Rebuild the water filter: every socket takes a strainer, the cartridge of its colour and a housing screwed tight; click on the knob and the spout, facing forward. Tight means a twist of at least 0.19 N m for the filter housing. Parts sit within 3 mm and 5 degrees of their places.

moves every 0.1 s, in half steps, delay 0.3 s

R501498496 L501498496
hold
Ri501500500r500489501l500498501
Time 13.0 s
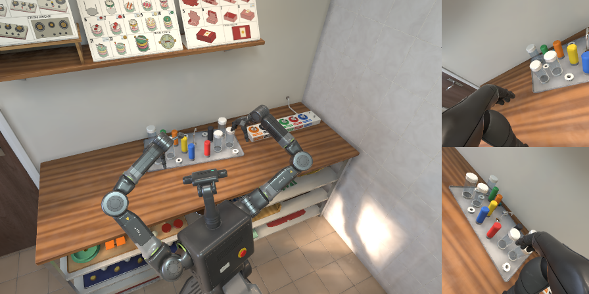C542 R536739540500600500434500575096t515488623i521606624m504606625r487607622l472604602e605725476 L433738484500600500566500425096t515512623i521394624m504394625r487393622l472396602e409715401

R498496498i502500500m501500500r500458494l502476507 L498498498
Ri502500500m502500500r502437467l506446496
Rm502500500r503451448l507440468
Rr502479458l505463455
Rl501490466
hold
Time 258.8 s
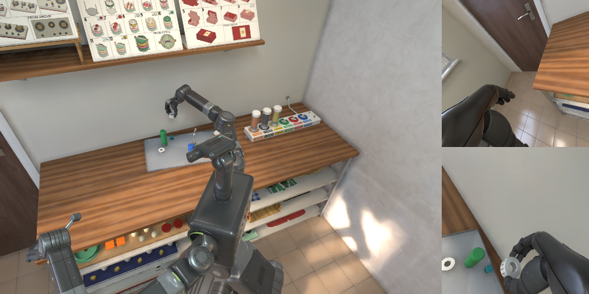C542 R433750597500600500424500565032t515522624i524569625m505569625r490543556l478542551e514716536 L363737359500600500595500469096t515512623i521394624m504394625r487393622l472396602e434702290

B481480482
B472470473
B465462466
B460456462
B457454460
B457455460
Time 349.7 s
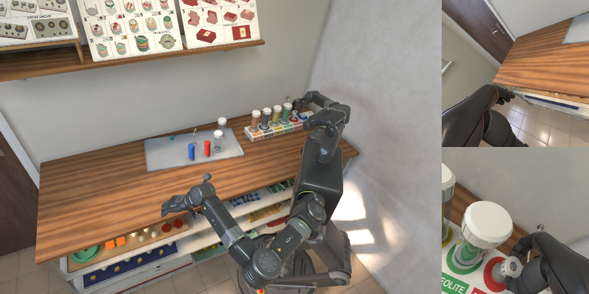C542 R649782662500600500464500593033t514522624i524570625m507570625r490542556l478542551e680718567 L468737407500600500595500470096t515512623i521394624m504394625r487393622l472396602e539703338

R498508498
R498520498
R498528498t502518496r500501500
R496530499
R498532498
R498532498
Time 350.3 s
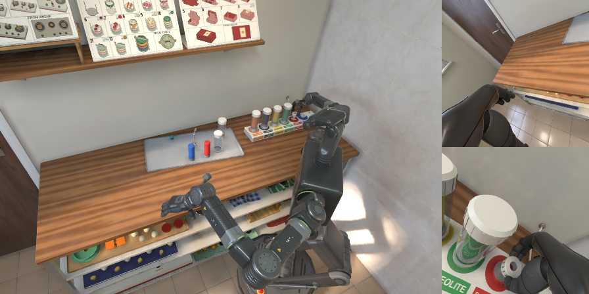C542 R649785661500600499464501593033t514522624i524570625m507570625r490542556l478542551e680719567 L468737407500600500595500470096t515512623i521394624m504394625r487393622l472396602e539703338

R498520498
hold
hold
R498498500500496500500t502513497i499494499m499493498
R498498500500494500500t501505499i500498499m500498499
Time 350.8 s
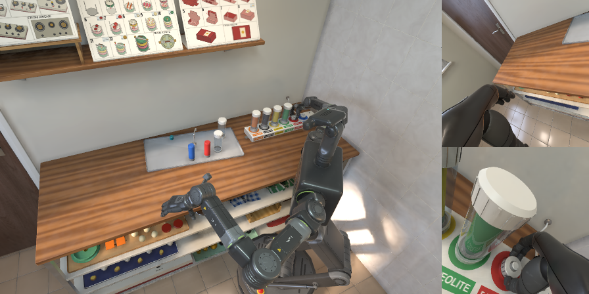C542 R649792661500600500464500593033t515522624i524570625m507570625r490543556l478542551e678721568 L468737407500600500595500470096t515512623i521394624m504394625r487393622l472396602e539703338

R498498500500492500500t500499500i500501500m500501500
R497498497500492500500t499499500i500501500
R498496498500492500500t500499500i500502500m500502500
R498492498500494498500t500498500i500502500m500502500
R498472500t500495500i500506500m500506500r500499501l500499501
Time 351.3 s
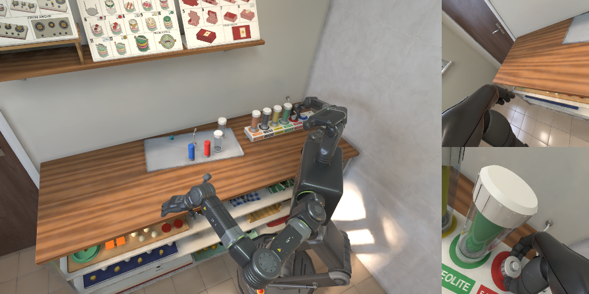C542 R649793661500600500461500592035t515521624i524571625m506571625r490543556l478542551e678722568 L469737407500600500595500470096t515512623i521394624m504394625r487393622l472396602e539703338

R494448499500498500500t500493500i500508500m500508500r500500503l500500503
R491414494t500495500m500506500r500498505l500499504
R484388490r500499503
R474368486500498500500r500497504l501497504
R464364479i499500500r500498504l501498503
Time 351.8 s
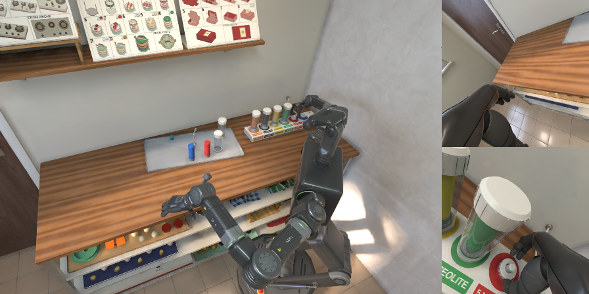C542 R649790661500600500457500590044t515517624i524575625m506576625r490543557l478541552e679721568 L469737407500600500595500470096t515512623i521394624m504394625r487393622l472396602e539703338

R452366475500496500500l501499503
R440378468500496500500r500500502
R414410454500494500500l500500501
R389448440498492500500r500501501
R374478431498490500500r500501501
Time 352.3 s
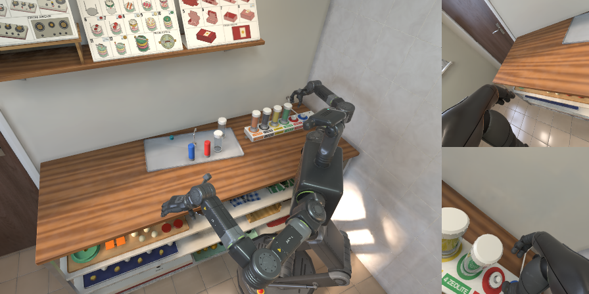C542 R642758658500600500455500590052t515513624i524580625m506580625r490539564l478539558e682711564 L469737407500600500595500470096t515512623i521394624m504394625r487393622l472396602e539703338

R369492427498490500500e485496513
R369498427500492500500e480502518
R368500429500492500500
R370500430500490500500
R370498430500490502500
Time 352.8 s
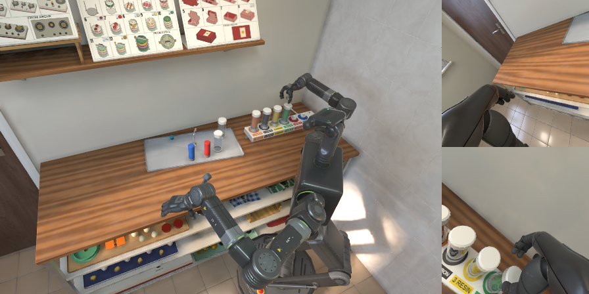C542 R617745643501600500450501586052t515513624i523580625m506580625r490540566l478539559e681706565 L468737407500600500595500470096t515512623i521394624m504394625r487393622l472396602e539703338

R371498428500490502500
R373500428498492500500
R373502428498492500500
R371506428500490500500
R372510430500490500500
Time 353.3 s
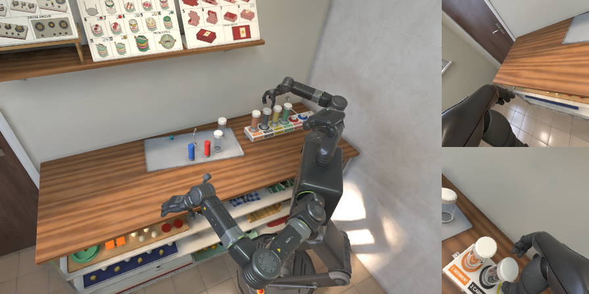C542 R588745627500600500444500583052t515513624i523580625m506580625r490540566l478539559e670708573 L468737407500600500595500470096t515512623i521394624m504394625r487393622l472396602e539703338

R372514430500490500500
R372518430500492500500
R374518431500492500500e380542516
R375518429500492502500
R375518429502490502500
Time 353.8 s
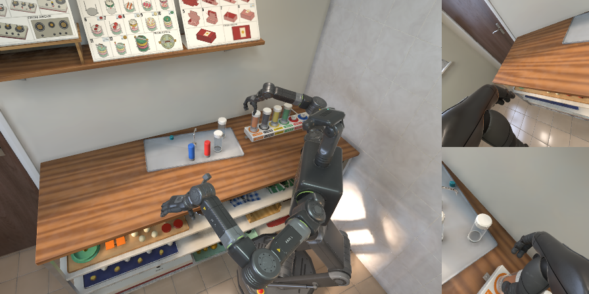C542 R554747608501600500437501578052t515513624i523580625m506580625r490540566l478539559e645718584 L468737407500600500595500470096t515512623i521394624m504394625r487393622l472396602e539703338

R377520429502490500500
R375520429500492500500
R375518429500492500500
R377520429500492500500
R379522429502490500500e386506450
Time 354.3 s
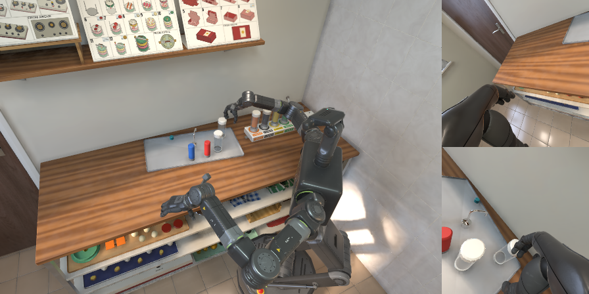C542 R522753590500600500431500573052t515513624i523580625m506580625r490540566l478539559e614728584 L468737407500600500595500470096t515512623i521394624m504394625r487393622l472396602e539703338

R377526429502490502500e390502440
R380526432502492502500
R382528434500492502500
R396538442500492502500
R413548451502494502500
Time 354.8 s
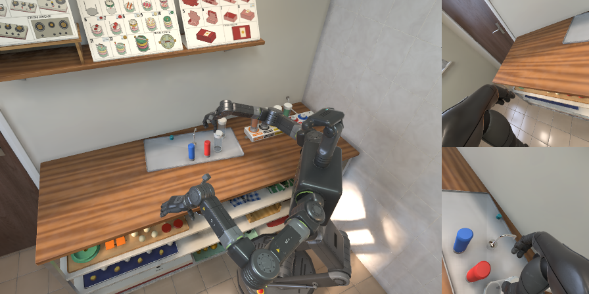C542 R494758574501600500427501568052t515513624i523580625m506580625r490540566l478539559e584731572 L468738407500600500595500470096t515512623i521394624m504394625r487393622l472396602e539703338

R442548468502496502500
R467538482
R488522497
R498510502
hold
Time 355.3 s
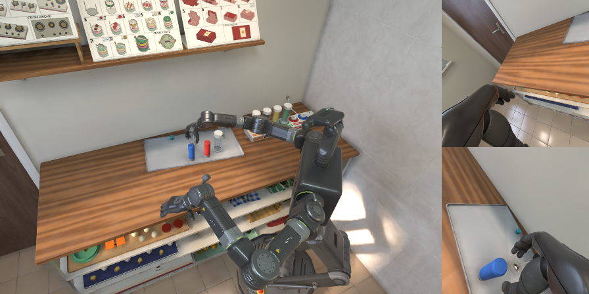C542 R467768558501600500422501563052t515513624i523580625m506580625r490540566l478539559e564732553 L468738407500600500595500470096t515512623i521394624m504394625r487393622l472396602e539703338

hold
hold
hold
hold
R507498504
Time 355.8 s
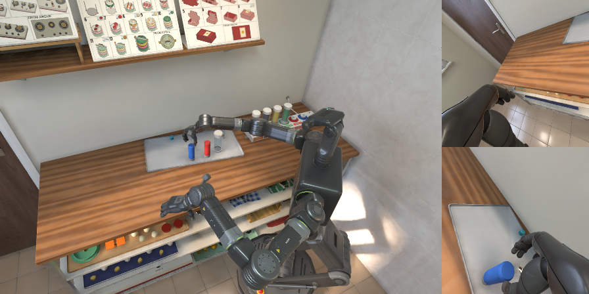C542 R465772557501600500422501563052t515513624i523580625m506580625r490540566l478539559e562733551 L468737407500600500595500470096t515512623i521394624m504394625r487393622l472396602e539703338

R509498504
hold
hold
hold
R502508500
R504520501
